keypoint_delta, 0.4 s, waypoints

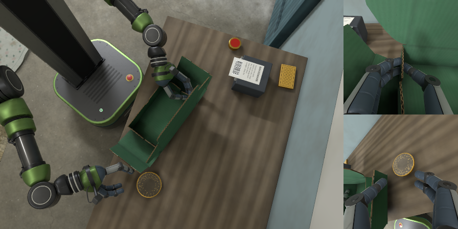R -167 847 -44, 71 70 -7, -52 46 -72, 59, tips 0 -39 145, 12 38 147, -12 37 147. L 48 880 259, 70 44 -56, -62 -1 -78, 0, tips 0 9 144, 12 -5 146, -12 -5 146. Base. Camera 929, -1 98 21, 100 1 0

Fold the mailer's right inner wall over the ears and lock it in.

R532495540503490505511497516t500500500i500499500m500500500 L497511498505490499505490499t500481490i500515493m500515493 B500500500
